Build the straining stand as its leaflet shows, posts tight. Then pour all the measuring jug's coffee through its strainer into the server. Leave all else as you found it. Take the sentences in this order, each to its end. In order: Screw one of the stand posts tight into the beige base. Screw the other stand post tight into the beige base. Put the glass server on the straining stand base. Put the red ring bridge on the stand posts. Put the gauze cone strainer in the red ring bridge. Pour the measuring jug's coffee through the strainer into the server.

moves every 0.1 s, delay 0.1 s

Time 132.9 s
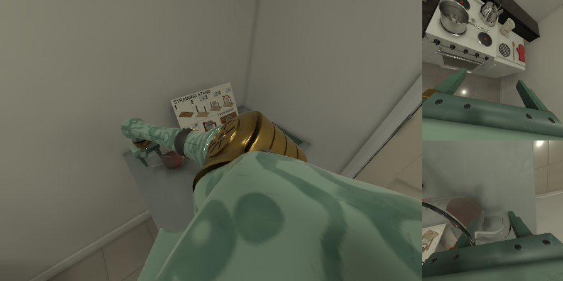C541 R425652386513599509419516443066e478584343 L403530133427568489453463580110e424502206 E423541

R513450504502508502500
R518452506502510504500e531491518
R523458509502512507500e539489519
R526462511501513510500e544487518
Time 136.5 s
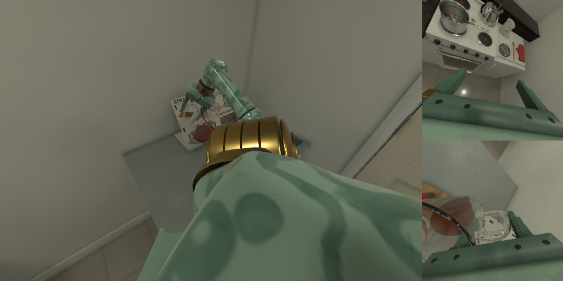C541 R471599404451587505413451505066e535581347 L403530133427568489453463580110e423502207 E423541

R508494497501500505500
R508494498500500505500
R508495498500500504500
R507495498500500504500
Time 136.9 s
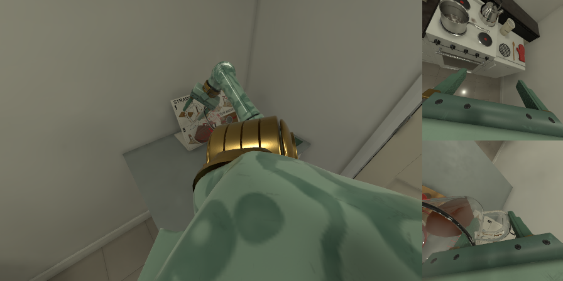C541 R473598403443582505418443505066e536585344 L403530133427568489453463580110e423502207 E423541

R506495498501500503500
R506495498500500503500
R505493498500500503500
R505492498500500502500
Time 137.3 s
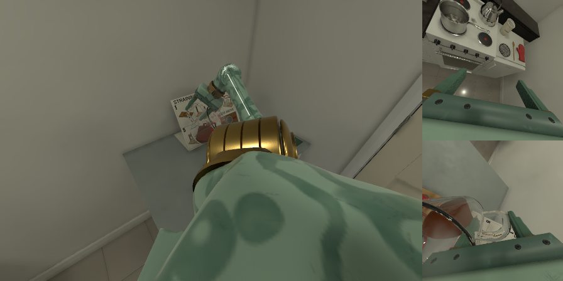C541 R475598403438578505422438505066e537587342 L403530133427568489453463580110e424502207 E423541

R504492498501500502500
R505493499501500502500
R505493499500500503500
R505492499500500502500
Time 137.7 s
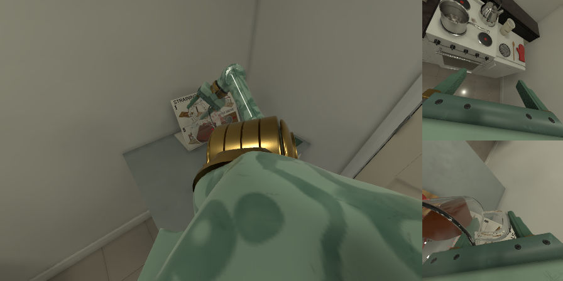C541 R477596403434575506425434504066e538588341 L403530133427568489453463580110e424502207 E423541

R504492498501500502500
R504492498501500502500
R504493498500500503500
R505493499500500503500
